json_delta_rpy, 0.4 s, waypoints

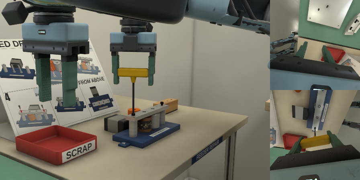R 481 88 167, 0 0 -100, -94 -35 0, 79. L 439 390 181, 1 0 -100, 100 -6 1, 50. Base. Camera 55 748 289, 53 -83 -19, -84 -54 0

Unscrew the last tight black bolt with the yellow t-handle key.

{"right": {"position": {"x": -0.1, "y": 0.2, "z": -1.0}, "rotation": {"roll": -0.1, "pitch": -0.2, "yaw": 51.1}, "grip": 0.63}, "left": {"position": {"x": 0.2, "y": 0.0, "z": 0.0}}}
